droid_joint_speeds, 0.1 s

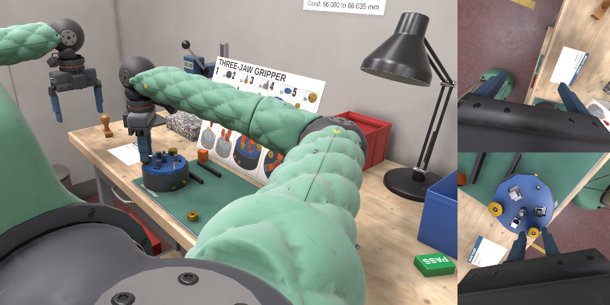R joints 82 -11 -82 85 -100 98 148, 596 400 94, 0 0 -100, -81 -59 0, 31. L joints 76 92 -68 116 93 -96 -77, 565 628 169, 1 0 -100, 98 -19 1, 105. Torso joints 665. Camera 11 -320 508, 72 55 -41, 61 -80 0

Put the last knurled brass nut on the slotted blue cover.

[0.13, 0.11, 0.06, 0.18, 0.12, 0.03, -0.89, 0.71, 0.00, 0.00, 0.00, 0.00, 0.00, 0.00, 0.00, 0.05, -0.001]
